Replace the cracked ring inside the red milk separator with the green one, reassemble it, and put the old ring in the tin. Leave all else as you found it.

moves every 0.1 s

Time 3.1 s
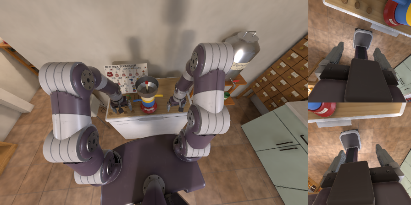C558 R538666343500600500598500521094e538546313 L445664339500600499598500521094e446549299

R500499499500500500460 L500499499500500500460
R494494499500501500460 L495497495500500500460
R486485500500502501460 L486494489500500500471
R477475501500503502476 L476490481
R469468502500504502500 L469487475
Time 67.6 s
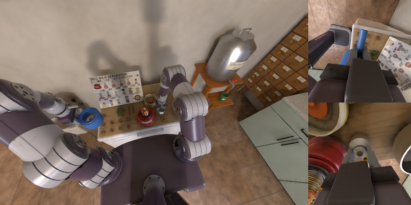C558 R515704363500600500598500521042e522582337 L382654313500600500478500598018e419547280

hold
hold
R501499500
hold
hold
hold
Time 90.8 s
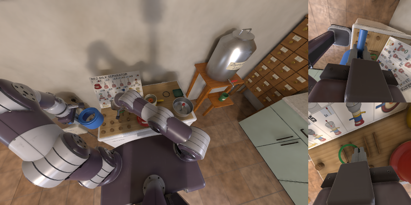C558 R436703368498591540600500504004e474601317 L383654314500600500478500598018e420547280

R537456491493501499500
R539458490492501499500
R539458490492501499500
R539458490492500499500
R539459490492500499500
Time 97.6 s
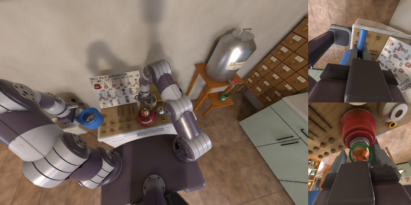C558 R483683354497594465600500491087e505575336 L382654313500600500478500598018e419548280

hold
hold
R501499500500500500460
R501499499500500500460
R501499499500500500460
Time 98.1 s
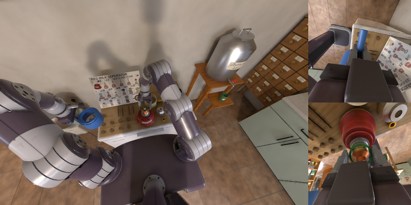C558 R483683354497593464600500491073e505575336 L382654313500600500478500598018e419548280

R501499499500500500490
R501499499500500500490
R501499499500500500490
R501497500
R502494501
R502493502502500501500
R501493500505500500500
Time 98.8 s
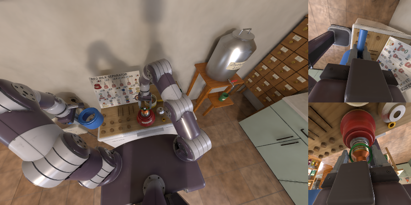C558 R483681355497594466600500491073e505574335 L382654313500600500478500598018e419548280

R501495499509500500500
R501496498514500499500
R502498497517500498500
R501497496518500498500
R502497496518500498500
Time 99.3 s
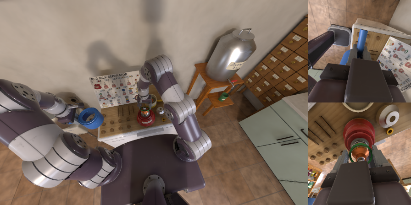C558 R483680354499599489600500491073e504565328 L382654313500600500478500598018e419548280

R502497497519500498500
R502497497518500498500
R502497498517500499500
R501497498516500499500
R501498497517500499500
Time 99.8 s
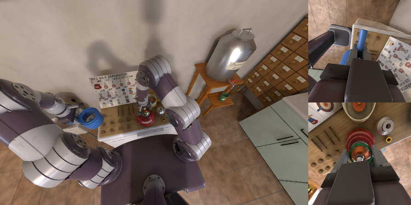C558 R483679353502598522600500491073e500560318 L382654314500600500478500598018e419548280

R500499497518500499500
R501500498519500499500
R501499499517500499500
R501499499514500500500
R501499500509500500500
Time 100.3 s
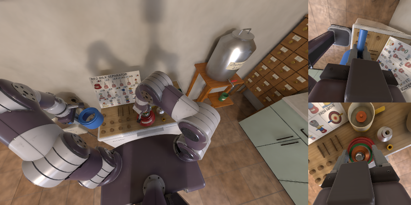C558 R483679352504588548600500492073e501565306 L382654314500600500478500598018e419548280

R501500500505500500500
hold
R502499499
hold
R502500499499500500500
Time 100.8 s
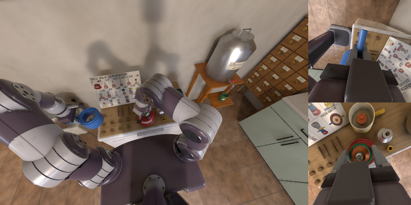C558 R483679352504586550600500492073e501566304 L382654314500600500478500598018e419548280

R501504499498500500500
R501509499497500501500
R501515499
R501519499
R501519499
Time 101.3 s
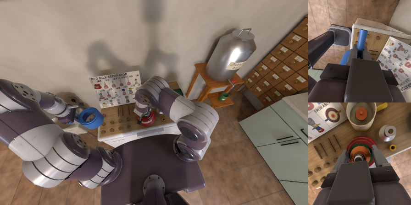C558 R483685352504588547600500491073e500571306 L382654314500600500478500598018e419548280

R501517499
R501512499
R502507499
R502503499
hold
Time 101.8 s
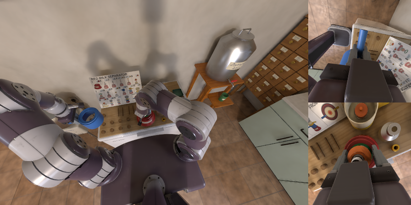C558 R483691352504588548600501492073e499576307 L382654314500600500478500598018e419548280

hold
R501500499500500500513
hold
hold
hold
R501495499499500500500
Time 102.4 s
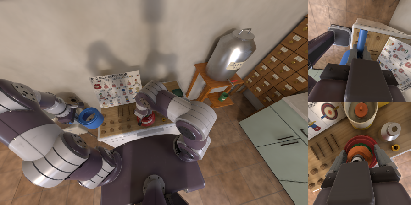C558 R482691352504588548600500492086e499577307 L382654314500600500478500598018e419548280

R501486499497499500500
R501475499494497500500
R501468497490494499500
R501464496486492498500
R504466497485491498500
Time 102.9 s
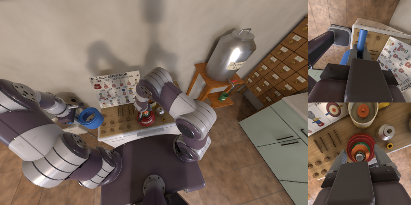C558 R482678351501593536600499500086e501562310 L382654314500600500478500598018e419548280

R509471500486492498500
R512475501487493498500
R518479503487493499500
R530486508488494500500
R542493514490495500500
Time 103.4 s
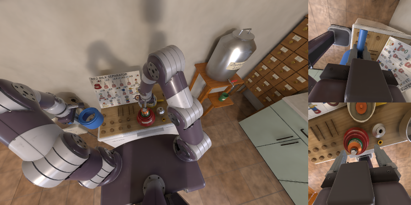C558 R491666353500599514599498513086e510550315 L383654314500600500478500598018e419548280

R548498517491495500500
R548503518492496500500
R544513517493496499500
R536524514495497499500
R524537508497498499500
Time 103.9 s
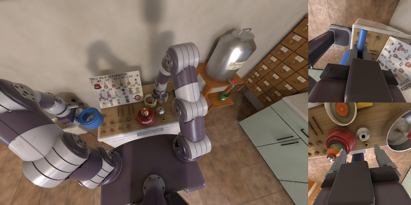C558 R511670361499600501598501520086e522554327 L382654314500600500478500598018e418548280

R513546503
R505550500
R502546498
R501535498
R501523498
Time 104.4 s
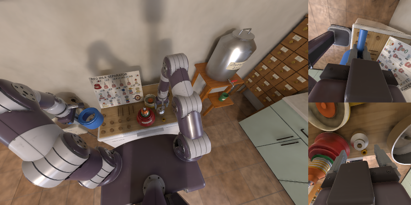C558 R516694362500600499598501521086e521571339 L382654313500600500478500598018e419548279

R500511498
hold
hold
hold
hold
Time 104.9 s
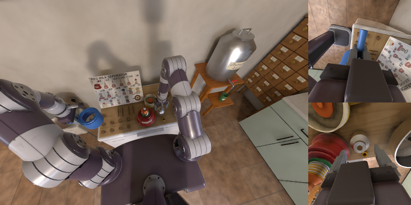C558 R515697362500600500598500521086e521574341 L382654313500600500478500598018e419548280

R501507500500500500474
R502515500
R502517499
R501514499
R501508499
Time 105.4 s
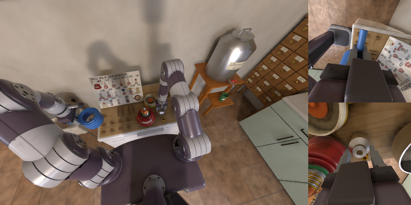C558 R516704362500600499598500521060e520579343 L382654313500600500478500598018e419548280

hold
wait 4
R500498499
hold
hold
hold
